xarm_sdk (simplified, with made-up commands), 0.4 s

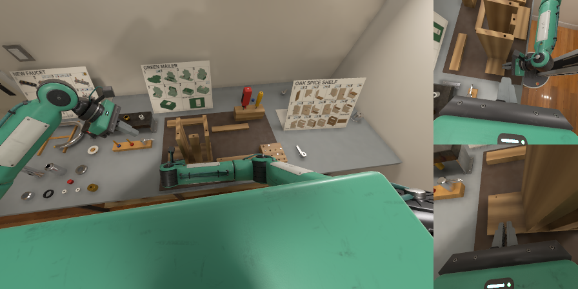R 479 156 60, 67 6 -74, 8 -100 -1, 6. L 483 247 328, -1 -49 -87, -100 1 0, 0. Base. Head -9 58. Camera 123 -8 761, 52 -8 -85, -15 -99 0
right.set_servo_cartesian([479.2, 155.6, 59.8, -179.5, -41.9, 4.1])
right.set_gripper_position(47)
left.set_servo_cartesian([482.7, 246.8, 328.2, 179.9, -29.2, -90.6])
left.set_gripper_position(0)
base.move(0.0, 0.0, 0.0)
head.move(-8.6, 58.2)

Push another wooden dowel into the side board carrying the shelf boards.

right.set_servo_cartesian([479.4, 155.5, 57.7, -179.6, -41.8, 4.1])
right.set_gripper_position(0)
left.set_servo_cartesian([483.7, 246.9, 328.2, 179.9, -29.3, -90.6])
